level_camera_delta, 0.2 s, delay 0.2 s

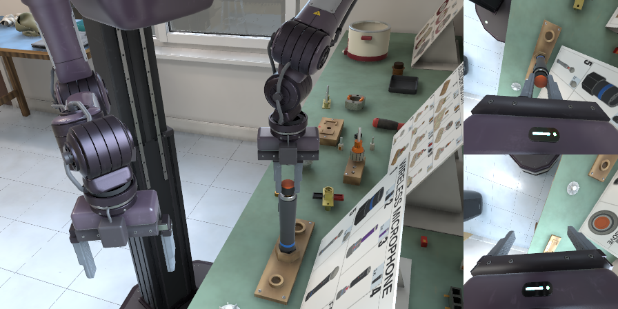R -182 481 480, 0 100 0, 100 0 5, 110. L 80 514 708, 0 100 0, 99 0 -10, 25. Base. Camera 1491, -3 52 85, 100 6 0

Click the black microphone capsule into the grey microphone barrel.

R500500500500500500500 L500502500500500500490 B500500500
